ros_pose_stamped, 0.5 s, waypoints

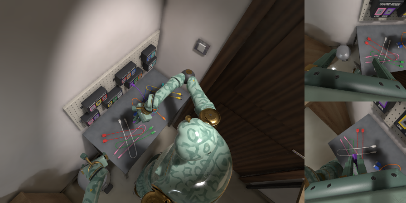R 392 -68 1046, 22 44 -87, 90 -44 0, 13. L 425 254 1061, 47 -18 -87, -35 -94 0, 110. Base. Camera 166 261 2103, 19 -42 -89, -80 -59 11
right_pose: {position: {x: 0.3921, y: -0.0676, z: 1.0459}, orientation: {x: -0.820, y: -0.512, z: -0.217, w: 0.135}}
right_gripper: {position: 0.0130}
left_pose: {position: {x: 0.4247, y: 0.2540, z: 1.0607}, orientation: {x: 0.951, y: -0.170, z: 0.254, w: 0.047}}
left_gripper: {position: 0.1100}
base: {forward: 0.0000, left: 0.0000, turn_left: 0.000}

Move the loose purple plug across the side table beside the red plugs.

right_pose: {position: {x: 0.4625, y: -0.0035, z: 1.0611}, orientation: {x: -0.936, y: -0.207, z: -0.272, w: 0.078}}
right_gripper: {position: 0.0000}
left_pose: {position: {x: 0.4246, y: 0.2535, z: 1.0605}, orientation: {x: 0.952, y: -0.170, z: 0.250, w: 0.046}}
base: {forward: 0.0001, left: 0.0006, turn_left: 0.000}
